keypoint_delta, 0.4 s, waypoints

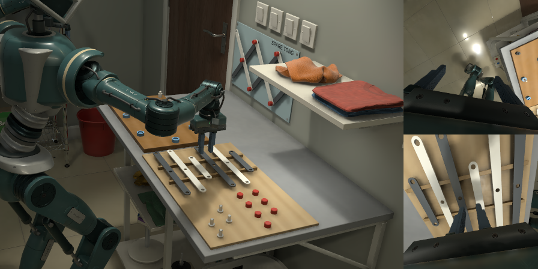R 67 783 1583, -1 100 0, -91 -1 -42, 24. L -561 609 2118, 0 100 0, 96 0 -27, 110. Base. Camera 862, 3 42 91, 100 -7 0

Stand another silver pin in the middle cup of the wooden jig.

R527500357503500499503500499 L500500500 B500500500
